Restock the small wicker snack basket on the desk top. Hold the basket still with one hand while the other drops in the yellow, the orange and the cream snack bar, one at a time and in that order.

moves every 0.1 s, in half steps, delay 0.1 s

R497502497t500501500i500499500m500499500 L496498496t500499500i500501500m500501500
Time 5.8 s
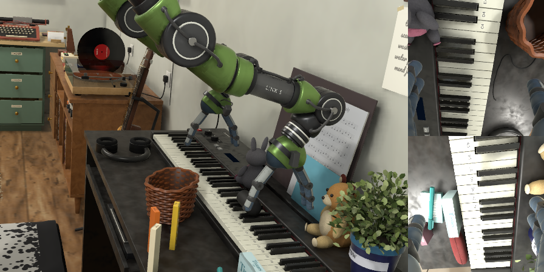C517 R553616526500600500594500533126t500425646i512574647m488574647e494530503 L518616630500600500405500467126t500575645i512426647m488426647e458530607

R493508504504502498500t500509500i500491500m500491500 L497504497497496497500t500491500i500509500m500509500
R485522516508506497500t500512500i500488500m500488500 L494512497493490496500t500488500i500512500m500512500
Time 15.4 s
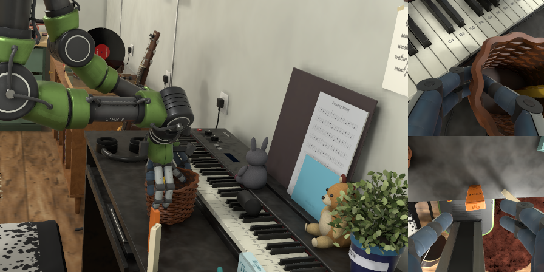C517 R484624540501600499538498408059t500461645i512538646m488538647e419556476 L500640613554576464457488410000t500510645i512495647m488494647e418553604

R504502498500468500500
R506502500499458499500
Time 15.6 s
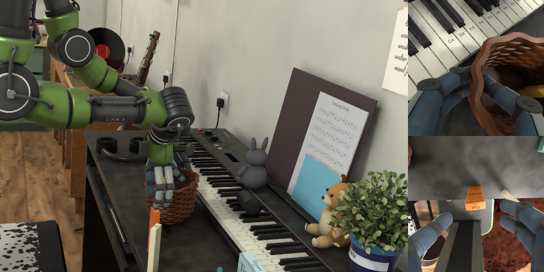C517 R484624540501600499542498409059t500461645i512538646m488538647e419556476 L500640613554576464457488410000t500510645i512495647m488494647e418553604

R506502500499460499500
R503502497500472500500
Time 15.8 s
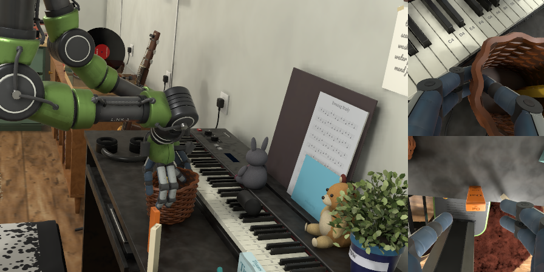C517 R485624540501600498553498415059t500461645i512538646m488538647e421556477 L500640613554576464457488410000t500510645i512495647m488494647e418553604

hold
hold
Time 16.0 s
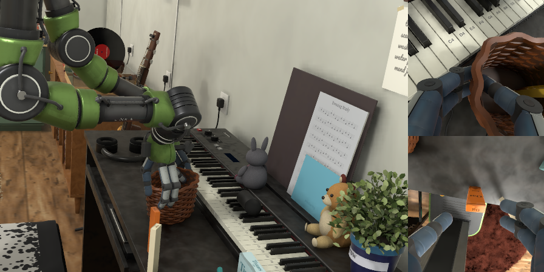C517 R485624540502600498559498420059t500461645i512538646m488538647e423556478 L500640613554576464457488410000t500510645i512495647m488494647e418553604

hold
hold
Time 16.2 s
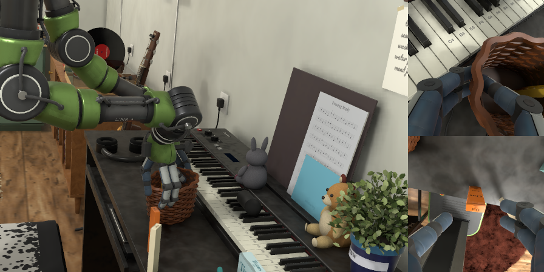C517 R485624540501600499560498420059t500461645i512538646m488538647e423557478 L500640613554576464457488410000t500510645i512495647m488494647e418553603

R500502497500514500500
R500502497500528500500
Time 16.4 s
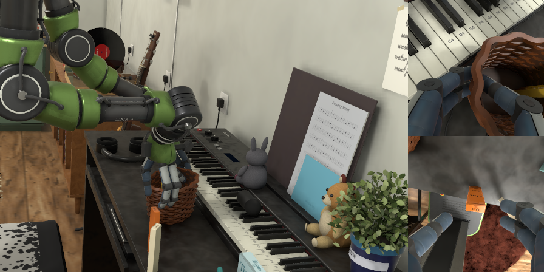C517 R485624540501600499560498420059t500461645i512538646m488538647e423557478 L500640613554576464457488410000t500510645i512495647m488494647e418553603

R498502496500536500500
R498502496500534500500
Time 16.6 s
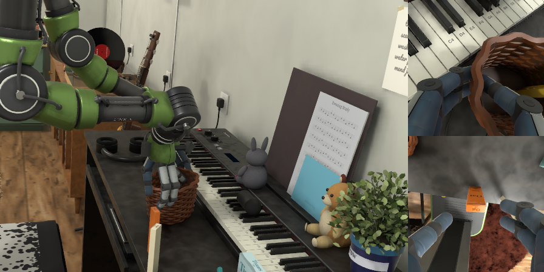C517 R485624540501600498553498415059t500461645i512538646m488538647e422556478 L500640613554576464457488410000t500510645i512495647m488494647e418553603

R498502496500524500500
hold
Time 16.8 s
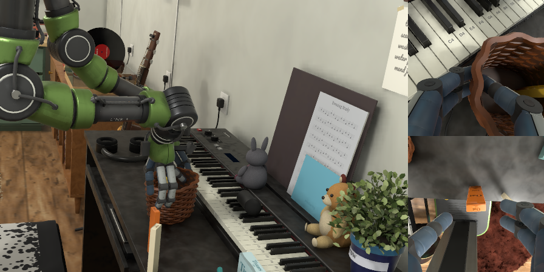C517 R485624540501600498545498410059t500461645i512538646m488538647e421556477 L500640613554576464457488410000t500510645i512495647m488494647e418553603

R500502497500504500500
hold
